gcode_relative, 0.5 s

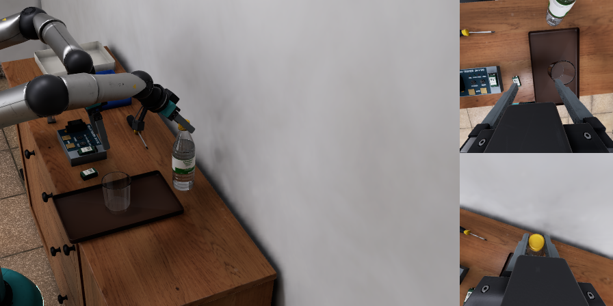R 606 -199 222, 62 17 -77, 25 -97 -1, 31. L 394 -110 183, 17 -5 -98, 0 -100 5, 80. Camera 19 -1542 1160, 39 72 -57, 89 -45 5

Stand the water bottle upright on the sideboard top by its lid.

T1 G91 G1 X1.3 Y-12.8 Z5.0 A0.0 B0.1 C-1.5 S0.0
